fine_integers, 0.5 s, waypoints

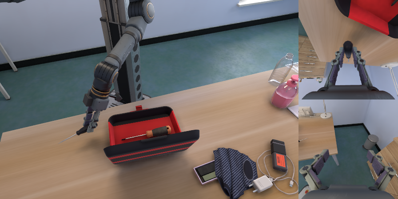R 614 -232 319, 75 43 -50, 51 -86 4, 106. L 541 286 78, 45 -22 -87, 43 90 0, 24. Camera 842 727 692, -61 -34 -71, -47 88 -2
61372,-23193,31868,-24347,-7022,-14230,10594,54139,28621,7800,5846,25628,-1585,2421

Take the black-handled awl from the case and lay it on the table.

61369,-23249,31854,-24324,-7031,-14242,10597,61642,19611,4616,3665,25999,-918,1540
